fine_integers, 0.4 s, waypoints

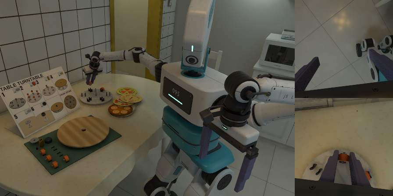R 263 -877 96, 9 -46 -88, -99 -17 -1, 27. L 270 385 342, 0 0 -100, 0 -100 0, 128. Base. Camera 711 696 820, -46 -76 -47, -87 50 5
26300,-87703,9578,21249,-17928,5379,2689,26969,38468,34243,31394,13,19,12800,0,0,0

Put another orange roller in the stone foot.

26173,-88030,8477,21063,-17981,5394,1786,26989,38479,34224,31400,14,7,12800,-14,22,-3
